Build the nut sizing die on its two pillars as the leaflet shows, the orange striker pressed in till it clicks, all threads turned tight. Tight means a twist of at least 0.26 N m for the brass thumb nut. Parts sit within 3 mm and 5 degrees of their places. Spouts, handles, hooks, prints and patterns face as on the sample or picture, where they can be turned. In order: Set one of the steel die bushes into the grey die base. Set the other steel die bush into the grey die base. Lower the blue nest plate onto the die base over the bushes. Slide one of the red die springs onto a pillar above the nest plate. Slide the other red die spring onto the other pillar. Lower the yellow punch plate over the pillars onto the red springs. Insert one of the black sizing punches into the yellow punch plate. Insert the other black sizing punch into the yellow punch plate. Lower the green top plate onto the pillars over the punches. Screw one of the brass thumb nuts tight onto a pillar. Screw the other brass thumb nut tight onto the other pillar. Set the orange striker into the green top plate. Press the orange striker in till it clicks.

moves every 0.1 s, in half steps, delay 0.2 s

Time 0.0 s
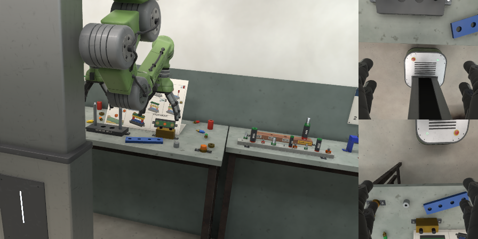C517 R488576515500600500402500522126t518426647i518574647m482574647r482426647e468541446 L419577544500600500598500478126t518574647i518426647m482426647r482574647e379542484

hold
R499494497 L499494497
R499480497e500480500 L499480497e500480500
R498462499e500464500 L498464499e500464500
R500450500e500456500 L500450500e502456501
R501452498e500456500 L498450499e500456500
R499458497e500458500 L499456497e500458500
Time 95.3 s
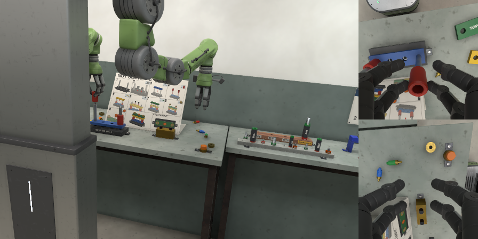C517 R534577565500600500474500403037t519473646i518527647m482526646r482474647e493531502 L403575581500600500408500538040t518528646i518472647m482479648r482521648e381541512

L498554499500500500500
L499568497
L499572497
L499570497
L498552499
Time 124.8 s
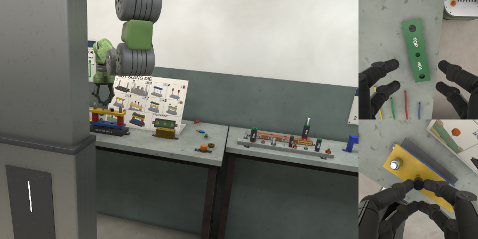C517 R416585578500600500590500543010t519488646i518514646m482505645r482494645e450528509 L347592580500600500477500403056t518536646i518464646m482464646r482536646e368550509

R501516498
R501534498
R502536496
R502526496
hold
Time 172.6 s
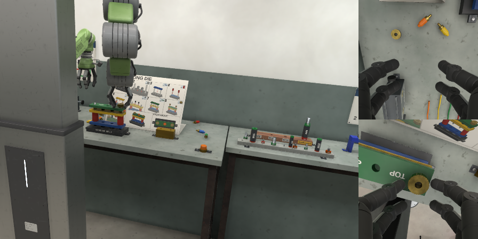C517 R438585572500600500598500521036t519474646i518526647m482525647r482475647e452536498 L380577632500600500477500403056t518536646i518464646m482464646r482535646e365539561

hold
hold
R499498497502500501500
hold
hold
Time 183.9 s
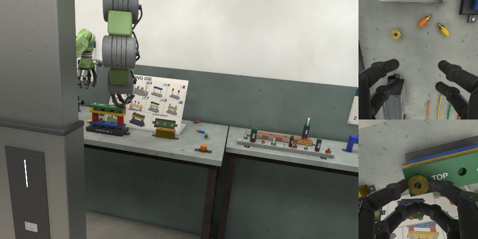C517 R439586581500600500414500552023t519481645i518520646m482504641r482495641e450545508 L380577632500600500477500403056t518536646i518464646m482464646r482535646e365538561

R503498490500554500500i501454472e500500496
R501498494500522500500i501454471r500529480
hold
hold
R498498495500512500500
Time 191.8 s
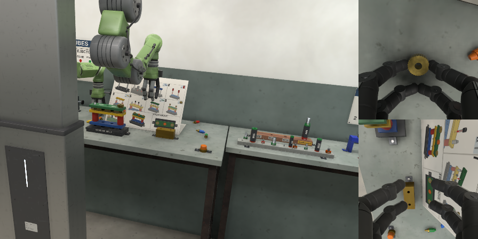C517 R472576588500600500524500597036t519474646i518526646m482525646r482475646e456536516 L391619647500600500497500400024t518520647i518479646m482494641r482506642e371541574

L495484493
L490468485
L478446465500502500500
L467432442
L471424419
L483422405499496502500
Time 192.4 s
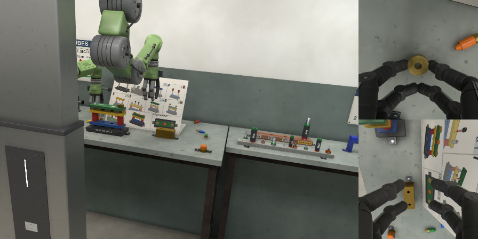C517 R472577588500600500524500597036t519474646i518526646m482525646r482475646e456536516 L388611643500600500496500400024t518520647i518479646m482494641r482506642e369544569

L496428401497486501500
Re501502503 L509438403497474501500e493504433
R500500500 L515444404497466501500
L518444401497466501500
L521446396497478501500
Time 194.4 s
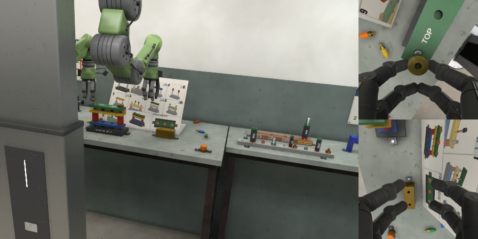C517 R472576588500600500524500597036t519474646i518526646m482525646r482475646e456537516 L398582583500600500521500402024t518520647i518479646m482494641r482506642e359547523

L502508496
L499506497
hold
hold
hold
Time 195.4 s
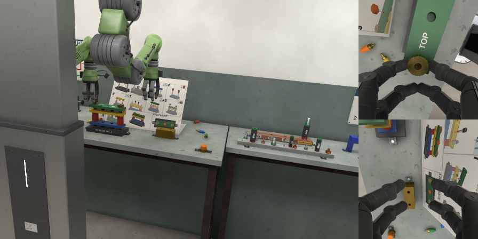C517 R472577588500600500524500597036t519474646i518526646m482525646r482475646e456537516 L400584585500600500495500400024t518519647i518479646m482494641r482506642e359548524

L510502515502626501500
L514502512502626501500
L517502507502626501500
L517502502500624500500
L519502499500626500500
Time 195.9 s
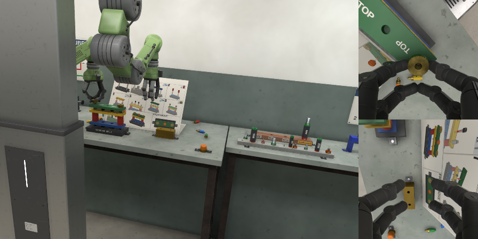C517 R472577588500600500524500597036t519474646i518526646m482525646r482475646e456537516 L402584589500600500409500458024t518520647i518480646m482494641r482506642e361544527

L519502494500626500500
L516502491501626498500
L515502485501626498500
L513502484502624501500
L508502481502624501500
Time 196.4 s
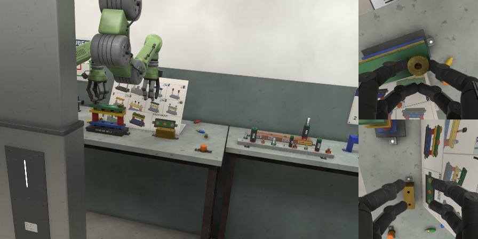C517 R472577588500600500524500597036t519474646i518526646m482525646r482475646e456537516 L407584589501600500423501563024t518520646i518479646m482494641r482506642e362539528

L504502480500626500500
L501502478500626500500
L496502478500626500500e490496485
Re500496500 L491502479501626498500e488506485
L487502482498624499500e488508485
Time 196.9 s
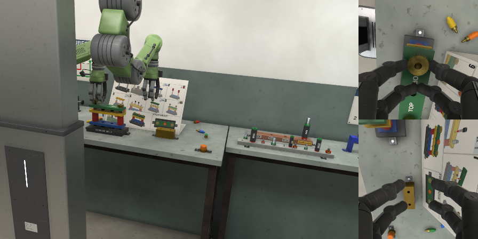C517 R472577588500600500524500597036t519474646i518526646m482525646r482475646e456537516 L409584584500600500522500597024t519520646i518479646m482494641r482506642e361534525

L485502485500624500500e489502487
L483502489500626500500e489502487
L481502492500626500500e490504488
L480502496500624500500e491504491
L479502500500624500500e493500492
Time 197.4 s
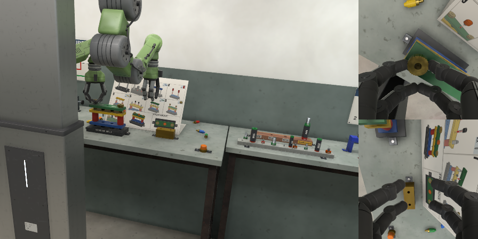C517 R472577588500600500524500597036t519474646i518526646m482525646r482475646e456536516 L405584580500600500597500523024t519519646i518479646m482494641r482506642e358535522

L482502504500622500500e496500495
L485502508500612500500
L487502507500592500500
L494502503500556500500
L497502501e502504501
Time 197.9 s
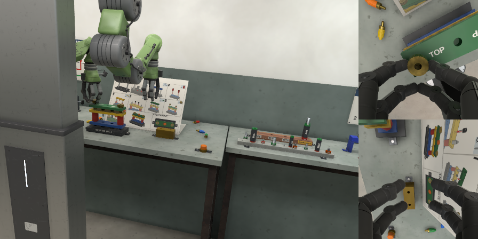C517 R472577588500600500524500597036t519474646i518526646m482525646r482475646e456536516 L401585582501600500569500428024t518519646i518479646m482494641r482506642e356535520

hold
hold
L501498498500500500500
hold
hold
hold
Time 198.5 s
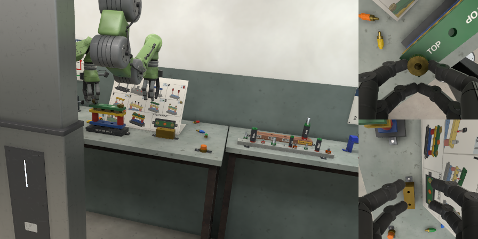C517 R472577588500600500524500597036t519474646i518526646m482525646r482475646e456536516 L400584582501600500556500417024t518519646i518479646m482494641r482506642e356534520

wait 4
Li500521492m500504498r500496498
L499500497t500493498i500511497m500502499r500498499
L499502497499498502500t500501500i500500501m500499500r500501500
L499502497499492502500i500499500m500498500r500502500
L500502496500484500500t500501500i500498500m500498500r500502500
L504502493500464500500t500502500m500497500r500503500
L505500491500442500500t500503499i500497499m500497500r500504500
L509498491500416500500t500506500i500495500m500489503r500512503
L514500491500396500500t500503500m500487504r500513504
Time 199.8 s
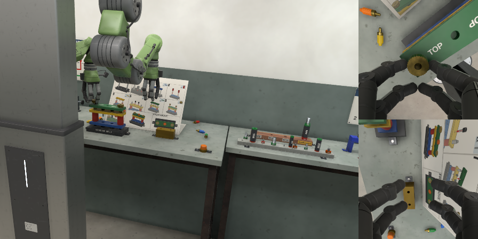C517 R472577588500600500524500597036t519474646i518526646m482525646r482475646e456536516 L401585582500600500566500425029t518522647i518476647m482491642r482508642e356535520

L517500493500386500500i500498501m500488504r500512504
L518498496500384500500i500501500m500492502r500508502
L518498500500384500500r500505501
L518498505500384500500m500497501
L514500507500384500500
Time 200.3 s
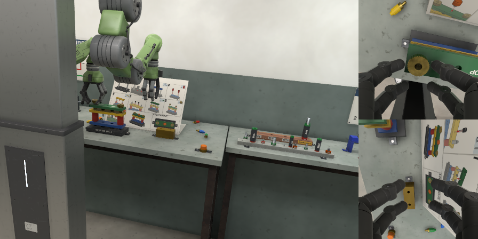C517 R472577588500600500524500597036t519474646i518526646m482525646r482475646e456536516 L404585580500600500600500506038t518526647i518472647m482477646r482523646e358540521

L512498511500384500500e515510519
L509498514500384500500e514502516
L506498514500384500500e512500515
L501500516500384500500e510500515
L498498517500384500500e509498514
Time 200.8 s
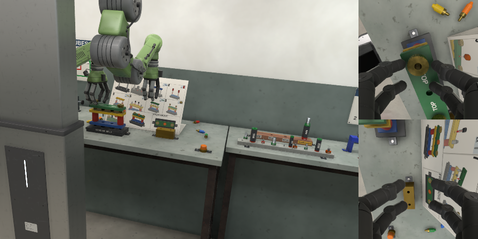C517 R472577588500600500524500597036t519474646i518526646m482525646r482475646e456536516 L408585583500600500545500589036t518526647i518474646m482474647r482525646e361544526

L494498515500384500500e505498512
L492500516500384500500e504500509
L488500514500382500500e501502507
L485500510500384500500e498502504
L483498507500384500500e496502500
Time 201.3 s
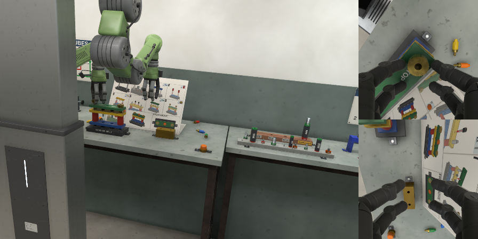C517 R472577588500600500524500597036t519474646i518526646m482525646r482475646e456537516 L408585588500600500446500584036t518526647i518474646m482474647r482525646e363544529

L481498501500384500500e495500497
L480498499500384500500e492500494
L480498494500384500500e491500491
L481500492500384500500e492500489
L483500489500384500500e490500488
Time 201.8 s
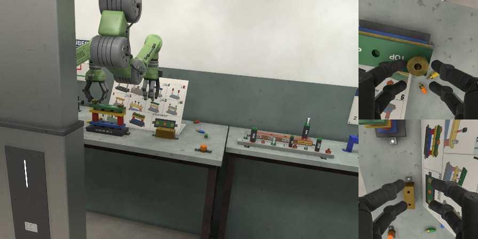C517 R472577588500600500524500597036t519474646i518526646m482525646r482475646e456537516 L404585589500600500400500495036t518526647i518474646m482474647r482525646e362544528

L487498486500384500500e491500486
L491498484500384500500e491500486
L492500480499384502500e493502487
L495500479499386502500
L499500481500394500500
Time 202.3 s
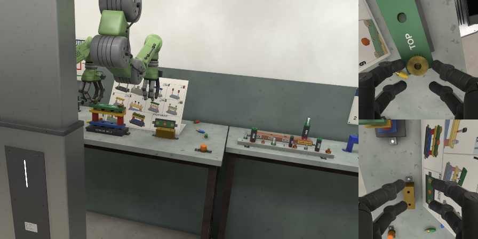C517 R472577588500600500524500597036t519474646i518526646m482525646r482475646e456536516 L400584587501600500454500411036t518526647i518474646m482474647r482525646e360544525

L503498486500410500500
L502498492500446500500
hold
L499500497
hold
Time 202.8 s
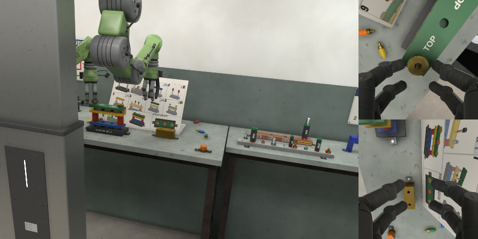C517 R472577588500600500524500597036t519474646i518526646m482525646r482475646e456537516 L400584583500600500534500406036t518526647i518474646m482474647r482525646e359548523

Lt500497500i500503500m500503500r500498500
Lt500492500i500508500m500509500r500492500
Lt500496500i500503500m500502500r500498500
Lt500495499i500508498m500508498r500493498
L500498500500502500500t500492497i500514495m500513495r500488496
L500498500500508500500t500486494i500522491m500520491r500480492
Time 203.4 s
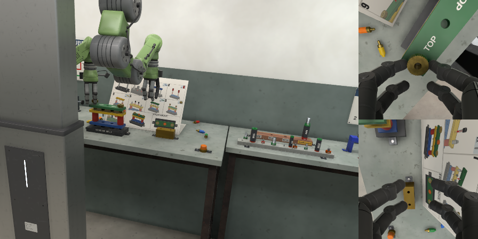C517 R472577588500600500524500597036t519474646i518526646m482525646r482475646e456537516 L400584583500600500535500406028t518521647i518477647m482480647r482521646e359548523

L499498502500516500500i500520492m500516493
L498498504500536500500t500484494i500522492m500511496r500488496
L498498508501558498500r500493498
L501498512501586498500
L501498514500606500500
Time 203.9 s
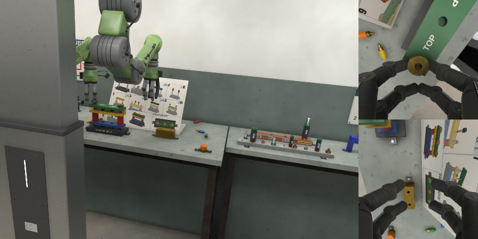C517 R472577588500600500524500597036t519474646i518526646m482525646r482475646e456537516 L400585584500600499522499402025t518520646i518479646m482494641r482506641e359547524

Re500502500 L506498514500616500500e505472507
L509498514501616498500
L512498511501618498500
L516498508503618499500
L518498505502618501500
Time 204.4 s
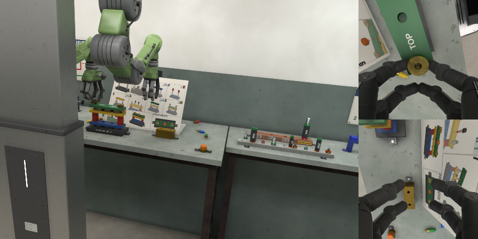C517 R472576588500600500524500597036t519474646i518526646m482525646r482475646e456537516 L400585588500600499436500423024t518520646i518479646m482494641r482506642e360542525

L518498500500618500500
L518498496500618500500
L517498493501618498500
L515498488500618500500
L515498485500618500500
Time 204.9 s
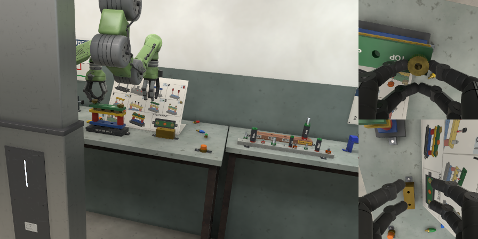C517 R472577588500600500524500597036t519474646i518526646m482525646r482475646e456537516 L405585589500600500404500528024t518520646i518479646m482494641r482506642e362537527

L511498483500618500500e500494496
Re501502503 L508498481500616500500e497496494
L504498480500616500500e496502491
L500498479500618500500e494504490
L495498479500618500500e490504488
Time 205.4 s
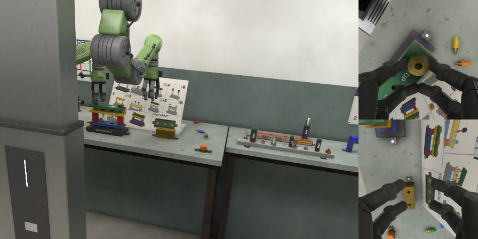C517 R472577588500600500524500597036t519474646i518526646m482525646r482475646e456537516 L408585586500600500467500595024t518520646i518480646m482494641r482506642e362535526

L492498480500618500500e490502488
L489498483500618500500e489500487
L485498485500618500500e489498487
L483498489500618500500e490500488
L481498492500618500500e492502489
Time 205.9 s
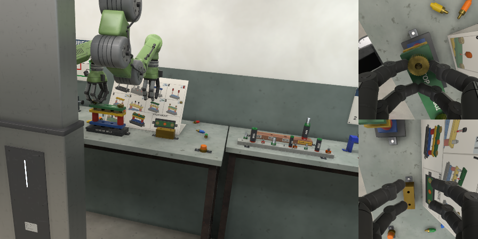C517 R472577588500600500524500597036t519474646i518526646m482525646r482475646e456537516 L408585582500600500566500575024t518520646i518480646m482494641r482506642e359535523

L480498496500618500500e491500491
L480498499500618500500e493500492
L482498504500618500500e496502495
L483500507502616501500e497498496
L486498509502606501500e500498500
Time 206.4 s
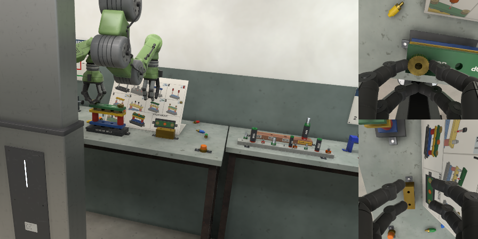C517 R472577588500600500524500597036t519474646i518526646m482525646r482475646e456537516 L403585580500600500598500479024t518520646i518480646m482494641r482506642e357535520

L489498508500590500500e501498503
L494498506500554500500e501500503
L497498501500522500500e500498500
hold
hold
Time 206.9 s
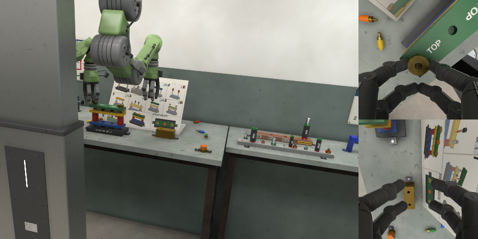C517 R472577588500600500524500597036t519474646i518526646m482525646r482475646e456537516 L400585582500600500551500414024t518520646i518480646m482494641r482506642e357535520

Lt500488496i500516494m500505498r500495498
L499498497500498500500t500496499i500506499m500502500r500498500
L499498497500492500500t500501500i500499500m500499500r500501500
L500498496500484500500t500501500i500499500m500499500r500501500
L504500493500464500500t500502500i500498500m500498500r500502500
L506500492500442500500t500502500i500498500m500498500r500502500
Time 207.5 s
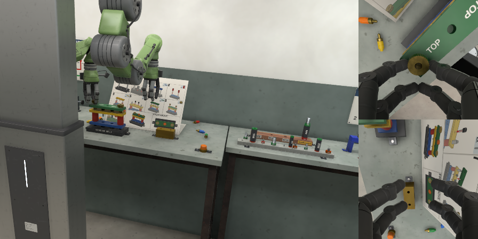C517 R472577588500600500524500597036t519474646i518526646m482525646r482475646e456537516 L400585582500600500551500414027t518521647i518479647m482494642r482507643e357535520

L510500490500414500500t500505500i500495500m500492501r500508501
L515498490500394500500t500504500m500487503r500513503
L516498491500384500500t500501500i500498500m500486504r500513503
L516498495500382500500m500489503r500510503
L517500498500380500500t500499500i500501500m500493502r500506502
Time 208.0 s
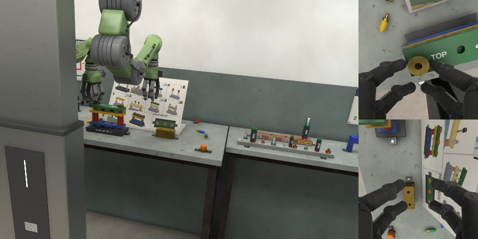C517 R472577588500600500524500597036t519474646i518526646m482525646r482475646e456537516 L402585581500600500591500458036t518526647i518474647m482487643r482514643e357539521

L517500502500380500500m500496501r500504501
L516500508500380500500
L514498512500382500500e514510516
L511498513500382500500m500499500e512500515
L507498513500382500500e511498513
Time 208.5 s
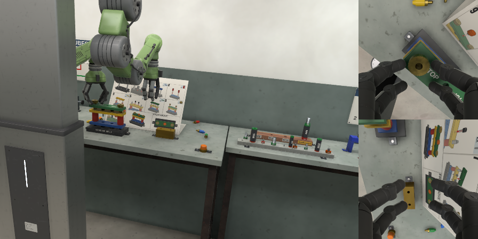C517 R472577588500600500524500597036t519474646i518526646m482525646r482475646e456537516 L407585581500600500581500559036t518525647i518474647m482475646r482525647e360544524

L503500515500382500500e509502514
L501500516500382500500e509502514
L496498516500380500500e508500511
L492498516500380500500e504500509
L488498514500382500500e501500507
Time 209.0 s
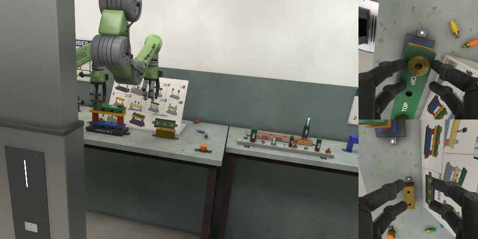C517 R472577588500600500524500597036t519474646i518526646m482525646r482475646e456537516 L409585585500600500488500599036t518526647i518474647m482474647r482525647e363545528

L485500510500382500500e500500504
L483500507500382500500e497500501
L482500504500382500500e495502497
L482498500500382500500e494502494
L481498497500380500500e493500492
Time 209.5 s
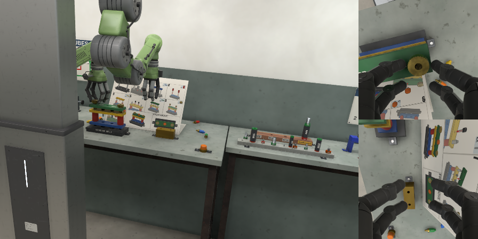C517 R472577588500600500524500597036t519474646i518526646m482525646r482475646e456537516 L406585589500600500407500537036t518526647i518474647m482474647r482526647e363545529

L481498492500380500500e492498489
L483500489500382500500e490498488
L485500485500382500500e491502486
L488500485500382500500e491504486
L491500482500380500500e492508489
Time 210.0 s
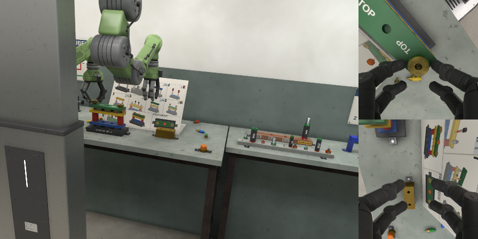C517 R472577588500600500524500597036t519474646i518526646m482525646r482475646e456537516 L401585588500600500422500437035t518526647i518474647m482474647r482526647e361545526

L497498480500384500500
L499498481500394500500
L501498485500410500500
L501500489498446499500
hold
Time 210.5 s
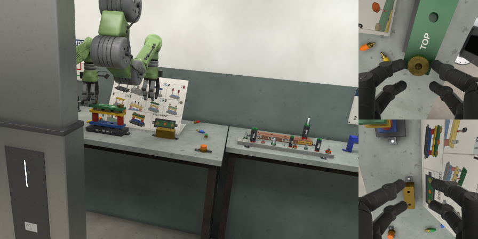C517 R472576588500600500524500597036t519474646i518526646m482525646r482475646e456537516 L400585584500600500514500401035t518526647i518474647m482474647r482526647e359548524

L499500497500496500500
hold
hold
L498498499500502500500t500497500i500503500m500503500r500497500
Lt500491500i500509500m500508500r500492500
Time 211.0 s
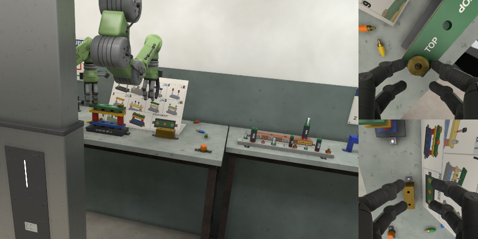C517 R472577588500600500524500597036t519474646i518526646m482525646r482475646e456537516 L400585583500600500538500408035t518526647i518474647m482474647r482526647e359549523

L498500499500502500500t500498500i500502500m500502500r500498500
L498500499500502500500t500494498i500509497m500509497r500491497
L500500500500508500500t500489496i500516494m500514495r500486495
L499500502500516500500t500485494i500521492m500520492r500480492
L498498504500536500500m500514494r500486494
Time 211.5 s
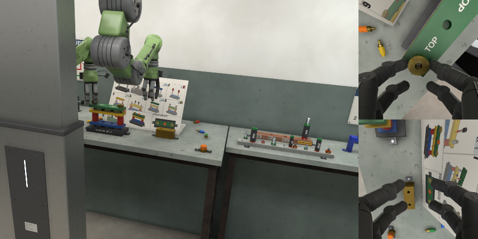C517 R472577588500600500524500597036t519474646i518526646m482525646r482475646e456537516 L400585583500600500537500407028t518522647i518478647m482479646r482520646e359549523

L496498507500558500500t500483494i500522492m500510496r500490496
L498498512500586500500m500506498r500494498
L501498514500606500500
L505500516502616501500
Re500502500 L508500515503618499500e505474507
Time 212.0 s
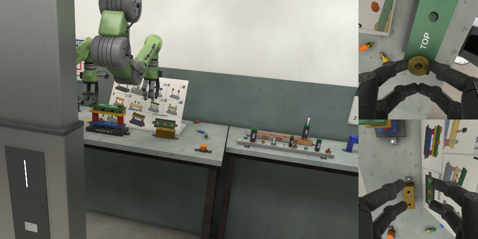C517 R472577588500600500524500597036t519474646i518526646m482525646r482475646e456537516 L399585585500600499496499400025t519520646i518480646m482494641r482506641e359547524

L511498513501618498500
L515500510500618500500
L517500507500618500500
L517498502500618500500
L517498498501618498500
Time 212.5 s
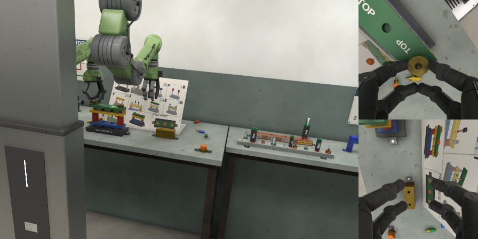C517 R472577588500600500524500597036t519474646i518526646m482525646r482475646e456538516 L402585589500600500411500454025t519520646i518479646m482494641r482506641e361541527

L517500493501618498500
L516500491501618498500
L514500487500618500500
L511500483500618500500
L508500481500618500500e498494492
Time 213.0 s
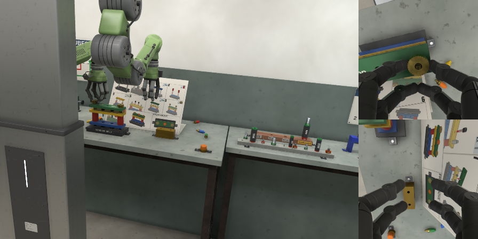C517 R472577588500600500524500597036t519474646i518526646m482525646r482475646e456538516 L407585589500600500417500555025t519520646i518479646m482494641r482506641e362536527

Re499502502 L504498480501618498500e494498490
L501498480501618498500e492502489
L497500480500618500500e492502489
L492500480500618500500e490502488
L489500483500618500500e489504487
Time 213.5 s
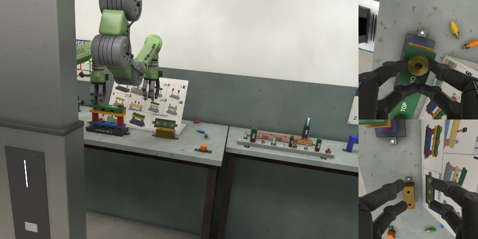C517 R472577588500600500524500597036t519474646i518526646m482525646r482475646e456538516 L409585585500600500507500600025t519520646i518479646m482494641r482506641e361535525

L485500485500620500500e489504487
L483500489500618500500e489502487
Re500486500 L481500492500618500500e490500490
L480498496500618500500e491504491
L479500500500618500500e493504492
